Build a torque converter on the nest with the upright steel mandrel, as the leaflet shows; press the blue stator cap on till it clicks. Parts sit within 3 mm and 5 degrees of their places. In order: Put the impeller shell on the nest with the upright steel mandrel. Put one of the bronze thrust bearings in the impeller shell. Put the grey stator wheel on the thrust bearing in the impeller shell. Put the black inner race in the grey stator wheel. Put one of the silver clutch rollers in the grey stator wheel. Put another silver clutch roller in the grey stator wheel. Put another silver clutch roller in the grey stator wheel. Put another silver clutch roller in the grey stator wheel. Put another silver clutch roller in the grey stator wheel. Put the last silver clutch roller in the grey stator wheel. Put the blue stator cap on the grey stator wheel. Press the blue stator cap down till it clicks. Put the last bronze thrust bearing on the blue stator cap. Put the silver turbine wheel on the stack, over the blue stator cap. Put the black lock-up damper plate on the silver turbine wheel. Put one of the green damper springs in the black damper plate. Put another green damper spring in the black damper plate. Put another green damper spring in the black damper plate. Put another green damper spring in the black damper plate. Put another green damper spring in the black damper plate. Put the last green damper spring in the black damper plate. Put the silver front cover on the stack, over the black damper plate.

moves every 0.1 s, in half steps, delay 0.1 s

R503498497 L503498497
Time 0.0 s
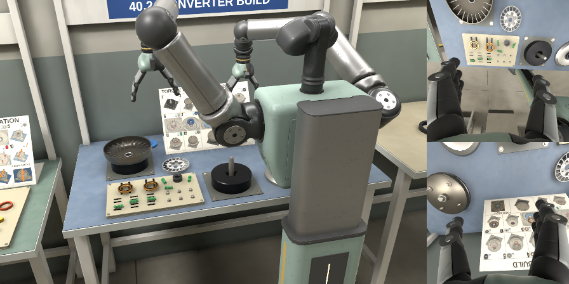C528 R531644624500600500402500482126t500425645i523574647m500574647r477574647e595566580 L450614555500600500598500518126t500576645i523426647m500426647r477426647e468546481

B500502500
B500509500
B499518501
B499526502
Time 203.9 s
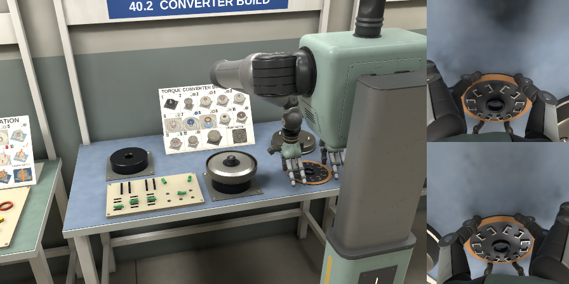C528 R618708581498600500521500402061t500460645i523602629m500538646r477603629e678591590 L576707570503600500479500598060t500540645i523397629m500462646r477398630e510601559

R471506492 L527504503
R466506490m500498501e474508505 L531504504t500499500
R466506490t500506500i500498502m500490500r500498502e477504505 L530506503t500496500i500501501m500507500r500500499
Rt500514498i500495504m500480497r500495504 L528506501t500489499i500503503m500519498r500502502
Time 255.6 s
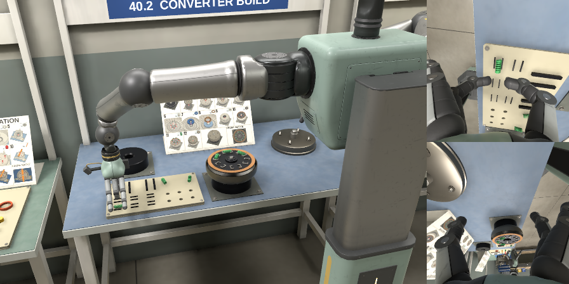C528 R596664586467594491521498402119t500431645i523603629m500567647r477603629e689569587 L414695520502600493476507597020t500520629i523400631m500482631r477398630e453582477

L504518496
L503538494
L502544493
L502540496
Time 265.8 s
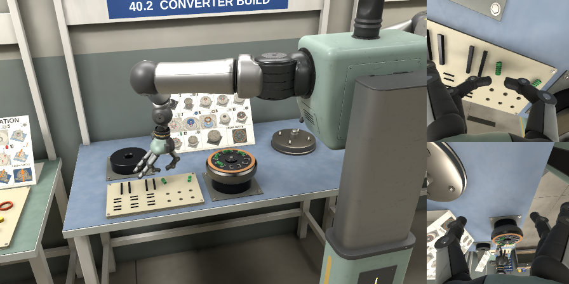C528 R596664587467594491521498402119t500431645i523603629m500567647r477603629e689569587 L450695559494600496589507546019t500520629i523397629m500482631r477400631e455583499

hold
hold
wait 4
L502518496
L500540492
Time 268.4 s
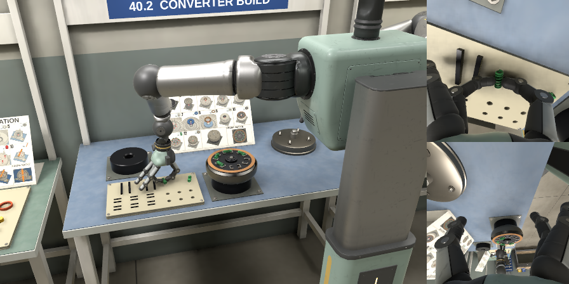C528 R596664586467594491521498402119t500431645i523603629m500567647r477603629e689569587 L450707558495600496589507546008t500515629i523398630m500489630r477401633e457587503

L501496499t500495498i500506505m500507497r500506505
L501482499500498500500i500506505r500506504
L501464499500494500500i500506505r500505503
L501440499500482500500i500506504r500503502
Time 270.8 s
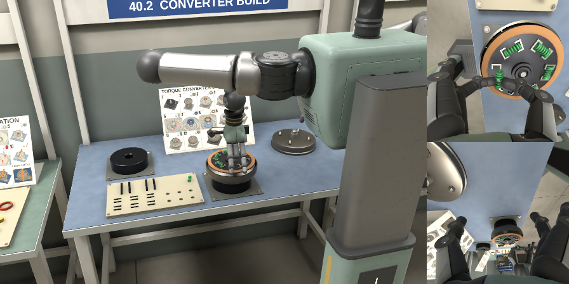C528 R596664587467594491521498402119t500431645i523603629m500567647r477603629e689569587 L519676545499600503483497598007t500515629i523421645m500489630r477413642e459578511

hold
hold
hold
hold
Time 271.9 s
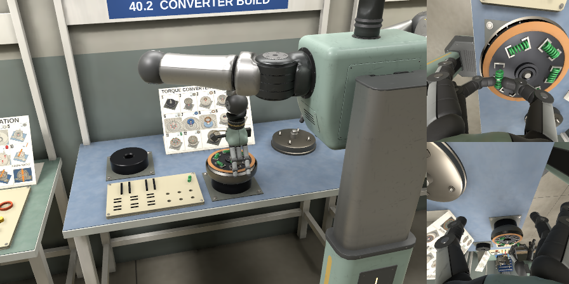C528 R596664586467594491521498402119t500431645i523603629m500567647r477603629e689569587 L520678544500600503479497598007t500515629i523421645m500489630r477413641e459579512

hold
hold
L501504499498500510500
L501512499496500520500e534496575
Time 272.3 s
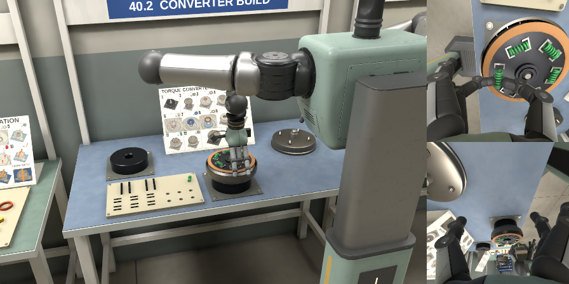C528 R596664586467594491521498402119t500431645i523603629m500567647r477603629e689569587 L519678544499600503479497598007t500514629i523422645m500489631r477412640e459580512

L503514500496500520500e538488579
L501510501498500515500e533490559
L501508499e520496536
L503506497500500503500e509502516
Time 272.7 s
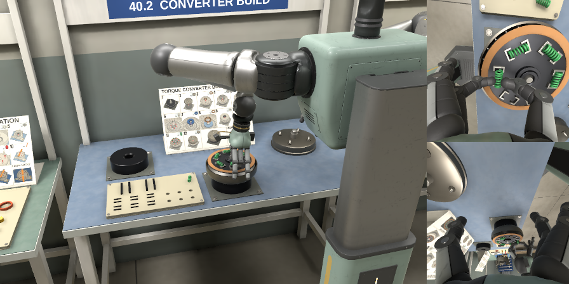C528 R596664587467594491521498402119t500431645i523603629m500567647r477603629e689569587 L519681544487599501479497598007t500514629i523422645m500489631r477411640e466578526

L503504497
L503502500501500499500
L501504499503500492500
L500504497504500483500
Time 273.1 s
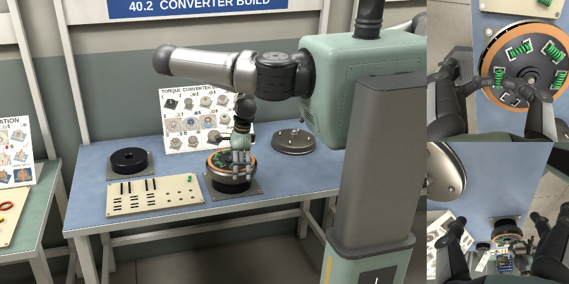C528 R596664587467594491521498402119t500431645i523603629m500567647r477603629e689569587 L520683544489599502479496598007t500514629i523422645m500489631r477411640e466579526

L499506496502500482500
L497504494502500485500e474516442
L499502496503500492500
hold
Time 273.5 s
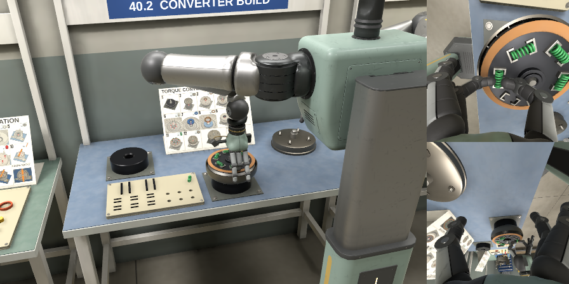C528 R596664586467594491521498402119t500431645i523603629m500567647r477603629e689569587 L520684544499600503478497598007t500514629i523422645m500489631r477411640e461581516

hold
L501498499t500496497m500506497
Lt500499499m500502499
L501496499t500501500m500499500
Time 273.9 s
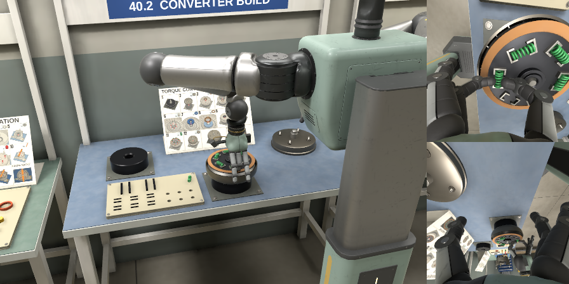C528 R596664587467594491521498402119t500431645i523603629m500567647r477603629e689569587 L520684544499600504479496598007t500514629i523422645m500489631r477411640e460581514

L501494499500502500500
L501486499500512500500t500501500m500499500
L501476499499522499500t500502500i500498499m500498500r500499499
L500466500497530500500t500505500i500488494m500494500r500493495
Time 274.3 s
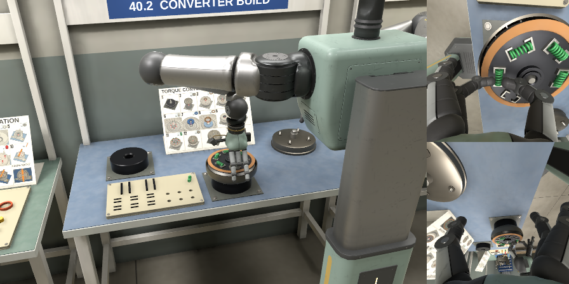C528 R596664586467594491521498402119t500431645i523603629m500567647r477603629e689569587 L520682544500600503485497599009t500515629i523422645m500488631r477411640e460581513

L497464500497534500500i500483491m500494500r500492494
L487474507497536500500t500503500i500484490r500492494
L475488512497538500500i500488492r500493494
L465498516499538501500i500493494r500493494
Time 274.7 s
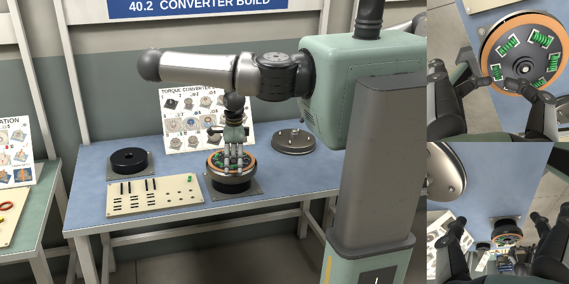C528 R596664586467594491521498402119t500431645i523603629m500567647r477603629e689569587 L517676545501600502511498599019t500519629i523405636m500483631r477405635e459577511

L461502517499538501500i500492493r500493494
L463504515497538500500i500493494r500496496e495494486
L464504517497536500500i500496496r500496497e496494490
L464502517499536501500i500497497e499494496
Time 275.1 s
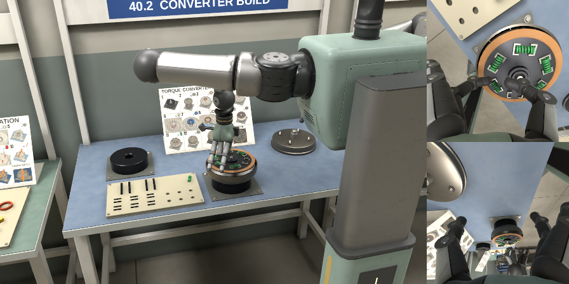C528 R596664586467594491521498402119t500431645i523603629m500567647r477603629e689569587 L508677550501600500542500591020t500520629i523399630m500482631r477399630e457576506

L463502515499538501500
L464502517499538501500
L464504517499536501500
L462502518500536503500
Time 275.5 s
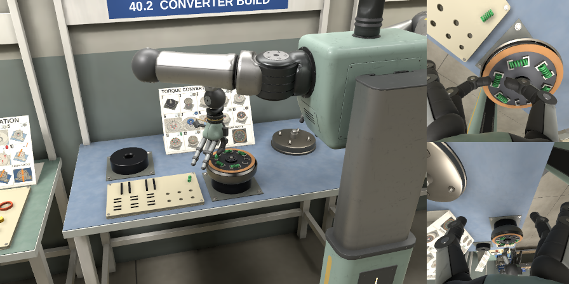C528 R596664586467594491521498402119t500431645i523603629m500567647r477603629e689569587 L499678554500600498566502575020t500520629i523397629m500482631r477397629e457576505

L464502517500536503500
L464502517499538501500
L464502517499538501500
L463502515500538503500
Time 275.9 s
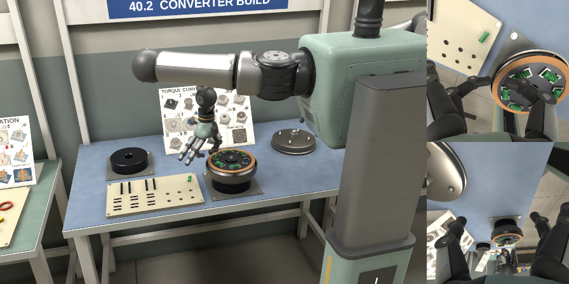C528 R596664586467594491521498402119t500431645i523603629m500567647r477603629e689569587 L492678558498600498582503557020t500520629i523397629m500482631r477397629e456576504

L464502517500536503500
L465502516499536501500
L468506513499538501500
L473510512500538503500
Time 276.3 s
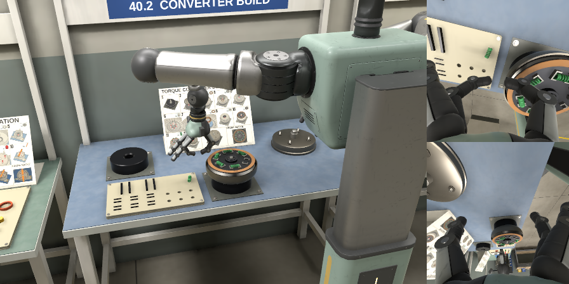C528 R596664586467594491521498402119t500431645i523603629m500567647r477603629e689569587 L483680562496600498596504528020t500520629i523397629m500482631r477397629e456576504

L478516509500536503500e505496514
L484522506500536503500
L488524505500534503500
L494524503500528503500
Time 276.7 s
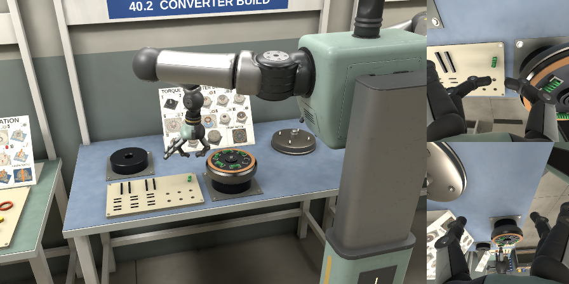C528 R596664586467594491521498402119t500431645i523603629m500567647r477603629e689569587 L479684564494600499600506504020t500520629i523397629m500482631r477397629e457575506

L499520499501522501500
L501510499501512501500
hold
hold
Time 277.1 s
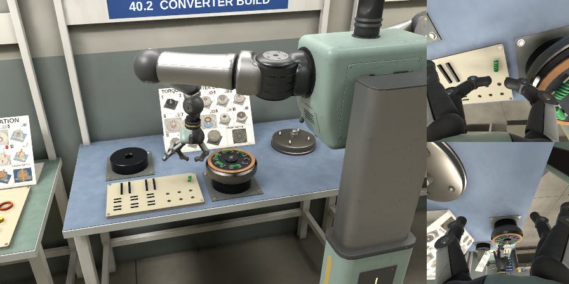C528 R596664586467594491521498402119t500431645i523603629m500567647r477603629e689569587 L478688564493600500599507490020t500520629i523397629m500482631r477397629e457577507

hold
hold
hold
L503496497
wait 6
L495532491500496500500
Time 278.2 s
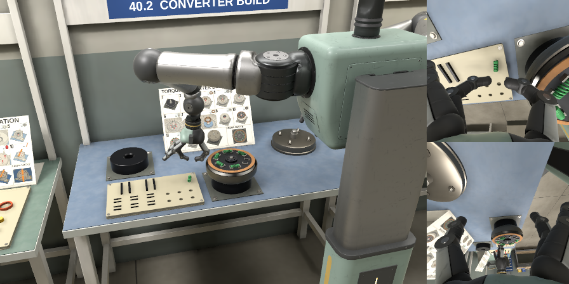C528 R596664586467594491521498402119t500431645i523603629m500567647r477603629e689569587 L478687564493600500599507491020t500520629i523397629m500482631r477397629e457577507

L488564484500490500500
L485576481500490500500
L491572484500492500500
L502568482
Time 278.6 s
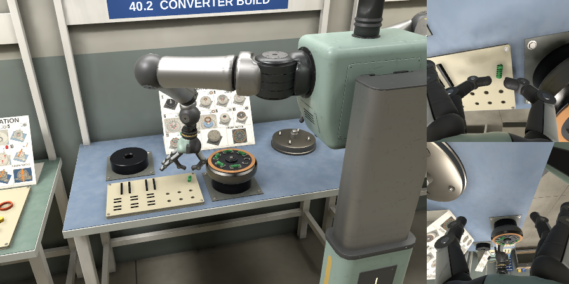C528 R595663586467594491521498402119t500431645i523603629m500567647r477603629e689569587 L474699562495600500600505497018t500518628i523397629m500482631r477397629e457581507

L507538496
L506514500
hold
hold
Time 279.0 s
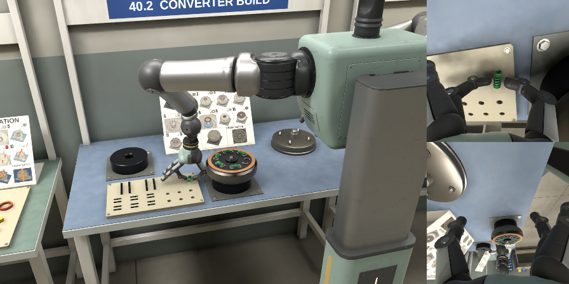C528 R596664587467594491521498402119t500431645i523603629m500567647r477603629e689569587 L475707561493600499600507498019t500519629i523397629m500482631r477397629e459586511

L500498497
hold
hold
Lt500497500m500504499
Lt500495500m500506499
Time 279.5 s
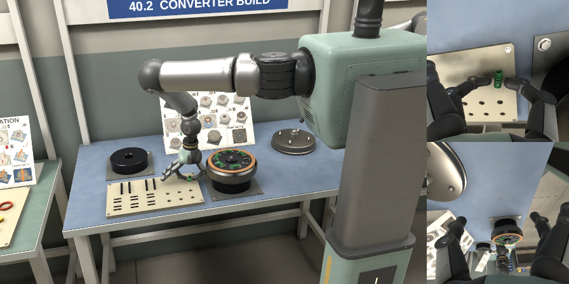C528 R596664586467594491521498402119t500431645i523603629m500567647r477603629e689569587 L475708561493600499600507498019t500519629i523397629m500482631r477397629e459586510

hold
Lt500496500m500505500
Lt500497500m500504500
Lt500501500m500501500
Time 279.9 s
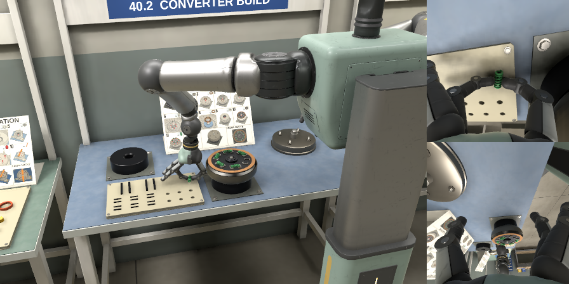C528 R596664586467594491521498402119t500431645i523603629m500567647r477603629e689569587 L475707561493600499600507498010t500515629i523397629m500487630r477397629e459586510

Lt500500499i500502502m500503498r500502502
Lt500498498i500506505m500506496r500506505
Lt500496497m500507496
Li500506505r500506505
